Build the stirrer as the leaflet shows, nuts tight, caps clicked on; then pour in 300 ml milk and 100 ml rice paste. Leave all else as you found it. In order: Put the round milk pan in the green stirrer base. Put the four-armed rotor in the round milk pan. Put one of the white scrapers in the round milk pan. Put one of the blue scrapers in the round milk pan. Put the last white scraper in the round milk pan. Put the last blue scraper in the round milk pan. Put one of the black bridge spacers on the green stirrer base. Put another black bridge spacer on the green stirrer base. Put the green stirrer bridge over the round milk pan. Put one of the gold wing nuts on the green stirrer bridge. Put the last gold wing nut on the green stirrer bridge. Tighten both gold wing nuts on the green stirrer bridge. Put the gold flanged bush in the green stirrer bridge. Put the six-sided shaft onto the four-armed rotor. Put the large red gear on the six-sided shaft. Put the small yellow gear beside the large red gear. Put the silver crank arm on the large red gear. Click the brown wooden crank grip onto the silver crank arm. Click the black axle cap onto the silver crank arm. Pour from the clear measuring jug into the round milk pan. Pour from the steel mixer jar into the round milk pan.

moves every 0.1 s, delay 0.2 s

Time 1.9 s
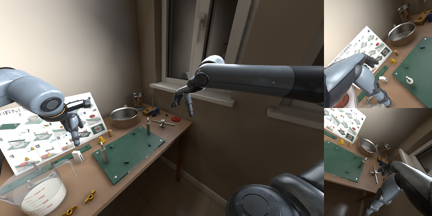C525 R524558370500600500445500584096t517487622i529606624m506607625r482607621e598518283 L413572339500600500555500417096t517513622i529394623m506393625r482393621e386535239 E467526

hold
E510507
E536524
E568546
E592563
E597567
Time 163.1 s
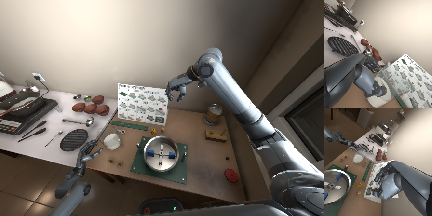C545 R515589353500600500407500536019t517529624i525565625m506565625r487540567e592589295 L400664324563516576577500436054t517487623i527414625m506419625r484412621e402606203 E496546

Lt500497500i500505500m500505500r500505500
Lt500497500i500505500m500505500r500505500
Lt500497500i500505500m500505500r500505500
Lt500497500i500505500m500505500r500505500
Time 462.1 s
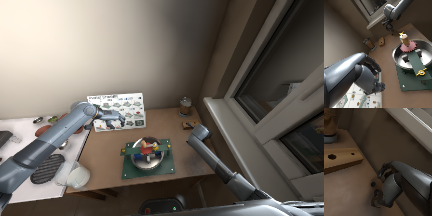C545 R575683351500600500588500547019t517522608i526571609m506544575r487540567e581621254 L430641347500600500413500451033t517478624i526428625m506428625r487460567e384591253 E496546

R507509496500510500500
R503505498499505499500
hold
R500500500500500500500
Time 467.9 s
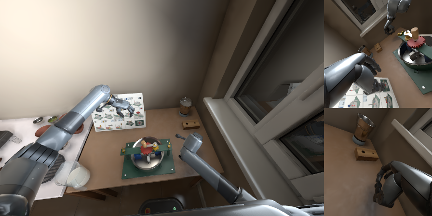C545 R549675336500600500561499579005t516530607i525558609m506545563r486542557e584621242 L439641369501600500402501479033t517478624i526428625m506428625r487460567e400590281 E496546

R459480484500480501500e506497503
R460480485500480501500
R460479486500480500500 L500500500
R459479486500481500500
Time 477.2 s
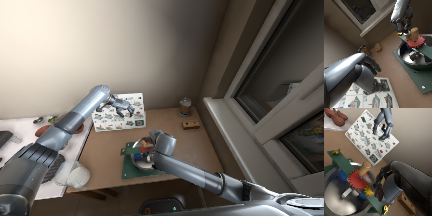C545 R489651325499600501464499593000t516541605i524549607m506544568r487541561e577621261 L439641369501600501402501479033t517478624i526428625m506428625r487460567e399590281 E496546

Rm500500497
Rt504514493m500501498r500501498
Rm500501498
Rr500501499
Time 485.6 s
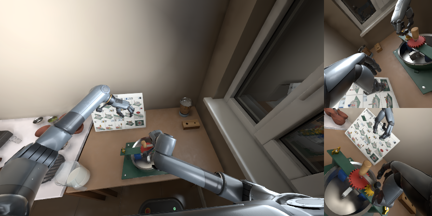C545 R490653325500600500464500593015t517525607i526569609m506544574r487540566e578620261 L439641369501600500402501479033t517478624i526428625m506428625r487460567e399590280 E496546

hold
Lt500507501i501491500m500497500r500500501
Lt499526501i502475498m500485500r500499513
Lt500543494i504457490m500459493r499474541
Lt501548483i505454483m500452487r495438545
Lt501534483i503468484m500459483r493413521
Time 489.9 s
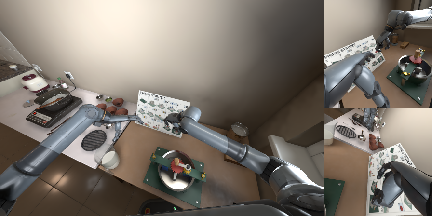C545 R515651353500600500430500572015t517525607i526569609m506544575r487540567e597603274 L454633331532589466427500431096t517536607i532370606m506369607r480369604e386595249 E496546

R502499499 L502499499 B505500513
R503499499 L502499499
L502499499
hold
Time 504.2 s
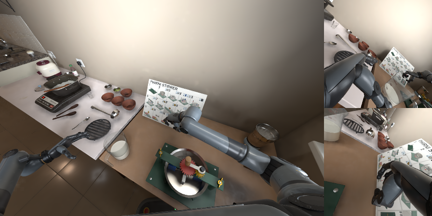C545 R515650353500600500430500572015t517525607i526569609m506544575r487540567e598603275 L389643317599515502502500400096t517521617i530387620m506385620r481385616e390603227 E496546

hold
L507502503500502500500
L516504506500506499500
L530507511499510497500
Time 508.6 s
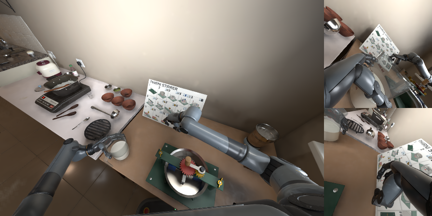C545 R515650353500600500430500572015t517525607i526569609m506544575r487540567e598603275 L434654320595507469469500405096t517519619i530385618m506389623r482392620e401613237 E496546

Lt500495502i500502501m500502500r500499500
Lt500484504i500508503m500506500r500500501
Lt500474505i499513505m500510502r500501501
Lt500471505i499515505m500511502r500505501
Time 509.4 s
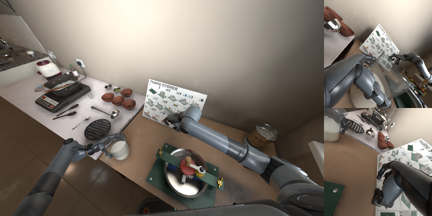C545 R515650353500600500430500572015t517525607i526569609m506544575r487540567e598603275 L434654320595507469469499405096t517515620i530387619m506390623r482394621e401613237 E496546

hold
hold
L500498500
L500497500
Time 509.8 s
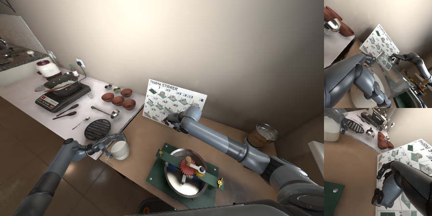C545 R515650353500600500430500572015t517525607i526569609m506544575r487540567e598603275 L434654320595507469469499405096t517514621i530386619m506389623r482393621e401613237 E496546

L500494500t501475504i499516505m500514502r500506501
L500492500
L500493500
L501494500t503476504i499516505r500505502
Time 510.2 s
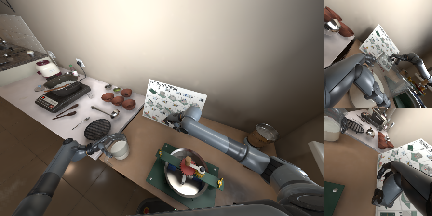C545 R515650353500600500430500572015t517525607i526569609m506544575r487540567e598603275 L434653320595507469469499405096t515514621i530386619m506389623r482392621e401613236 E496546

L500495500
hold
Lt504476504i499516505r500507502
hold
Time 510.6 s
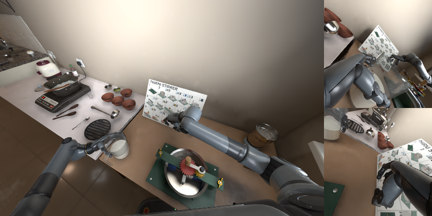C545 R515650353500600500430500572015t517525607i526569609m506544575r487540567e598603275 L434651320595508469469500405096t515514621i530386619m506389623r482392621e400612235 E496546

hold
L501496499
L501492499
L503485497
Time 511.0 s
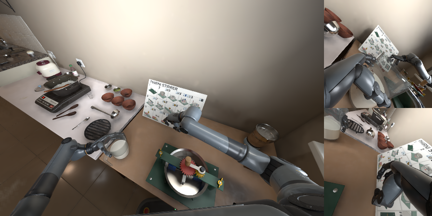C545 R515650353500600500430500572015t517525607i526569609m506544575r487540567e598603275 L434651320595507469469500405096t516514621i530386619m506389623r482393621e400612235 E496546

L506479493
L513478484500501499500
L520481476499502499500
L526487471499504499500e498494472
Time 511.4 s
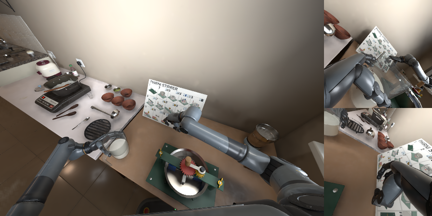C545 R515650353500600500430500572015t517525607i526569609m506544575r487540567e598603275 L437644317595507469468500405096t516514621i530386619m506389623r482393621e398611228 E496546

L529492468499506499500t504477504r500507502e499494477
L529497468499509499500e501497483
L527499471498510499500e501498489
L520499479498508499500e500499493
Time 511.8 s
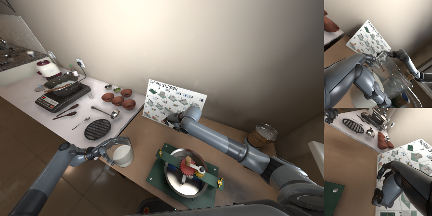C545 R515651353500600500430500572015t517525607i526569609m506544575r487540567e598603275 L447640306592506462462499407096t517514621i530386619m506389623r482393621e398609219 E496546

L512499487499505499500e500499496
L506500494
L502499498t501477504i499516505r500506501
hold
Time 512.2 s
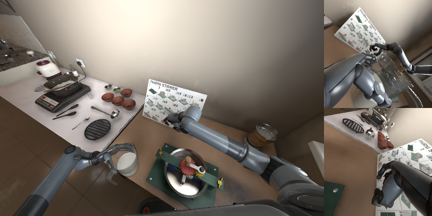C545 R515650353500600500430500572015t517525607i526569609m506544575r487540567e597603275 L454640297588504453453498412096t518514621i530386619m506389623r482394622e398609216 E496546

hold
R500498499 L500497500
R500493499e500493500 L500492500e500493500
R500485500e500485500 L500485499e500484500
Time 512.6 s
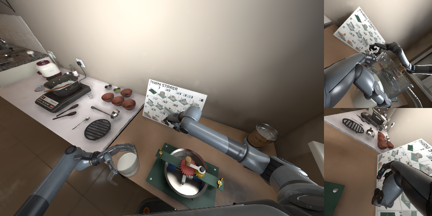C545 R515650353500600500430500572015t517525607i526569609m506544575r487540567e598603275 L455640297588504453453498412096t517514621i530386619m506389623r482393621e398609215 E496546

R500478500e500479500 L500478499e500479499
R500474499e501478501 L500473499e499477498
R501474499e501478501 L500473500t502478504i499516505m500514503r500507502e498478499
R501478500e500479500 L500477500e499479500
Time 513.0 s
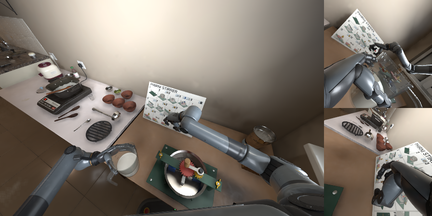C545 R515650353500600500430500572015t517525607i526569609m506544575r487540567e598604275 L455639297588504453453498412096t517514621i530386619m506389623r482393621e398610215 E496546

R500481500e500480500 L500480500e500480500
R500481500e500480500 L501480500e500480500
R500480500e500480500 L501479500e500480500
R500479499e500480500 L500478499e500479500
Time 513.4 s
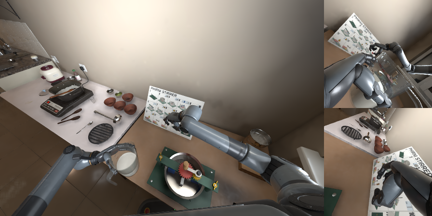C545 R515649353500600500430500572015t517525607i526569609m506544575r487540567e598604275 L454638297588504453453498412096t517514621i530386619m506389623r482394621e398609215 E496546

R500479499e500480500 L500479499e500479499
R500482499e500481499 L500481499e501480500
R500487500e499482499 L500486500e502482502
hold
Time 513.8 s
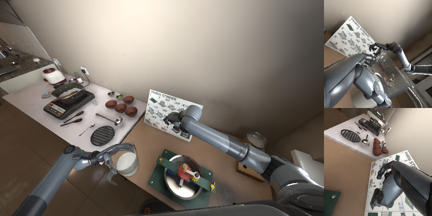C545 R515649353500600500430500572015t517525607i526569609m506544575r487540567e598603275 L454639297588504453453498412096t517514621i530386619m506389623r482394621e398608215 E496546

hold
Lt502479504i499515505r500507502
hold
hold
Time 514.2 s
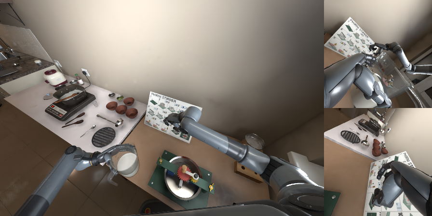C545 R515651353500600500430500572015t517525607i526569609m506544575r487540567e597603275 L454640297588504453453498412096t517514621i530386619m506389623r482394621e398609215 E496546

L505499496
L512499491
L521501484
R501499499 L529502478
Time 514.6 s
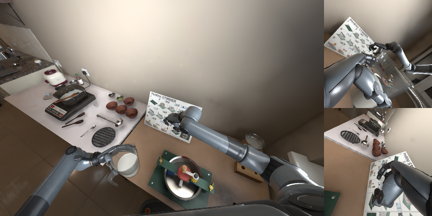C545 R515651353500600500430500572015t517525607i526569609m506544575r487540567e598603275 L457640295588504453453498412096t517515621i530387619m506389624r482394622e399609214 E496546

L534502474
L536503473
L536504473500501500500
L536504473
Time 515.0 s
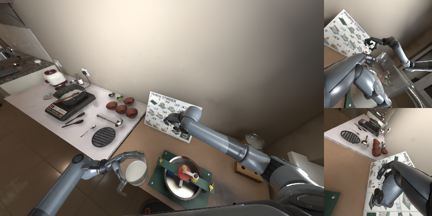C545 R515650353500600500430500572015t517525607i526569609m506544575r487540567e598603275 L470642285588504453453498412096t517515621i530387619m506389624r482394622e403608206 E496546

L536504473500502500500
L536505473499502500500t503480504m499514502r499507502
L536507473499502500500i499515505m499514502r499507502
L535508474500503500500i499515504m499514502r499507502
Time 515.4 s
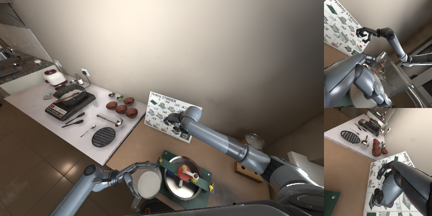C545 R515650353500600500430500572015t517525607i526569609m506544575r487540567e598603275 L486644274587504451451497413096t517515621i530387619m506389624r482394622e407608199 E496546

L532511476500503500500i499515504m499514502r499507502
L528514480500502500500i499515504m499514502r499507501
L519513486t501480504i499515505m499514502r499507501
L511509491500501500500i499515505m499514502r499507501
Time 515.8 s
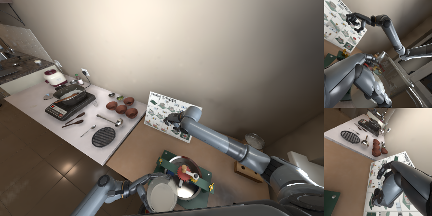C545 R515650353500600500430500572015t517525607i526569609m506544575r487540567e598603275 L499648264585504448448497415096t518515621i530387619m506390624r482394622e411609197 E496546

L504504496i499515505m499514502r499506502
L501500499i499515505r499507502
Li499515505r499507502
Li500515504r499507502
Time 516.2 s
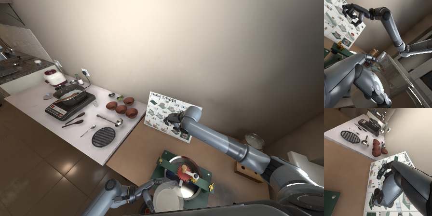C545 R515650353500600500430500572015t517525607i526569609m506544575r487540567e598603275 L503652261584504447447497415096t517515621i530387619m506390624r482394622e414610196 E496546

Li500515504r499507502
Li500514504r499507502
Li500514505r499507501
Li500514505r499507501
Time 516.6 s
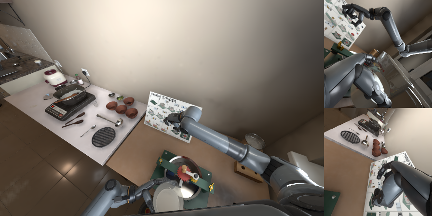C545 R515650353500600500430500572015t517525607i526569609m506544575r487540567e598603275 L503652261584504447447497415096t517515621i530387619m506390624r482394622e414610196 E496546

Li500515505r499507501
L500500499498500501500i500514504r499507502
L500501499495501502500i500514504r499507502
L500502497491501504500i500514504r499507502
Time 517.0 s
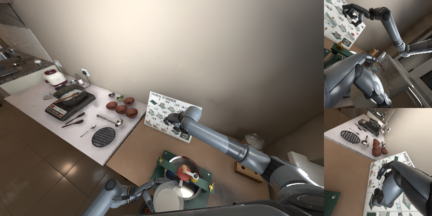C545 R515650353500600500430500572015t517525607i526569609m506544575r487540567e598603275 L503652261584504447447497415096t517515621i530387619m506390624r482394621e414610196 E496546

L500504496488501506500i500514504m499514502r499507502
L499505494486500507500i500514504m499514502r499507502
L497505494485500507500i500514505m499514502r499507502
L497504493485500507500i500514505m499514502r499508502
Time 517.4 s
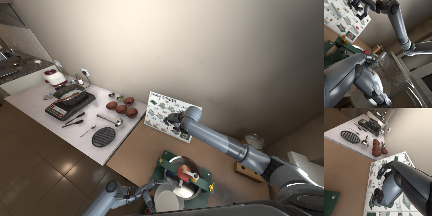C545 R515650353500600500430500572015t517525607i526569609m506544575r487540567e598603275 L503654259583502445446481418096t517515621i530387619m506390624r482394622e411609197 E496546

L497504495485500508500i500515505m499514502r499508502
L498504495485500508500i500515504m499514502r499508502
L498504496485500507500i500514504m499514502r499508502
L499503497485500507500i500514504m499514502r499508502
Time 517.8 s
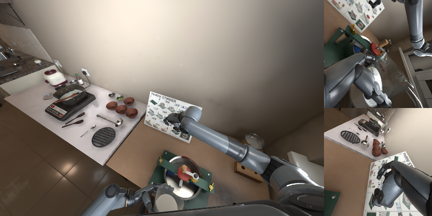C545 R515650353500600500430500572015t517525607i526569609m506544575r487540567e598603275 L502656257583499445450457425096t517515621i530387619m506390624r482394622e407607197 E496546

L499503497485500507500i500514504m499514502r499508502
L499504498485500507500i500514504m499514502r499508502
L500505499486500507500i500515504r499508502
L500504500488500506500i500515505r499508502
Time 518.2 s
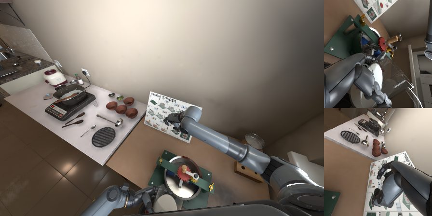C545 R515650353500600500430500572015t517525607i526569609m506544575r487540567e598603275 L501658256584495446457434439096t517515621i530387619m506390624r482394622e403605199 E496546

L500504499490500505500i500515505m499515502r499508502
L500503500493500504500i500515505m499515502r499508502
L500501500495500503500i500515504m499515502r499508502
L500500500496500502500i500515504m499515502r499508502
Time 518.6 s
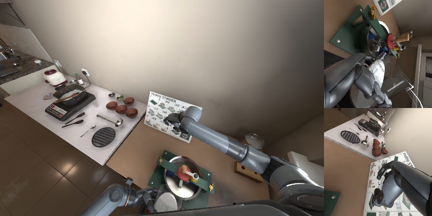C545 R515650353500600500430500572015t517525607i526569609m506544575r487540567e598603275 L501660255584494447462423449096t517515621i530387619m506390624r482394622e403606201 E496546

L501500500496501501500i500515504m499515502r499508502
L501500500496501501500i500515505m499515502r499508502
L500500500496500502500i500515505m499515502r499508502
L500500500497500502500i500515505m499515502r499508502
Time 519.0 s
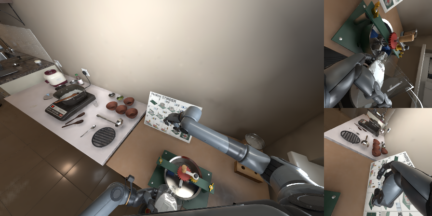C545 R515650353500600500430500572015t517525607i526569609m506544575r487540567e598603275 L502661256584493446464419454096t517515621i530387619m506390624r482394622e403607203 E496546

L501499500497500502500i500515505m499515502r499508502
L501498500496500501500i500515504m499515502r499508502
L500498500496500501500i500515504m499515502r499508502
L500498501497500502500i500515504m499515502r499508502
